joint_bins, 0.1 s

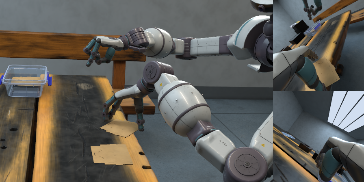R joints 84 67 -44 119 -152 39 -129, 823 -283 964, 62 17 -76, 74 19 65, 0, tips 29 54 100, 26 59 153, 9 55 93. L joints 85 29 -50 116 44 -82 23, 707 -30 804, 6 -1 -100, -76 65 -5, 119, tips 22 14 152, 30 -130 154, 6 -130 154. Torso joints 287. Camera 1005 1366 1373, -22 -93 -30, -97 21 8

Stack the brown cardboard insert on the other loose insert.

128 128 128 128 128 128 128 0 128 128 128 128 128 128 128 128 128 127 128 128 128 127 129 128 255 128 128 128 128 128 128 128 128 128 128
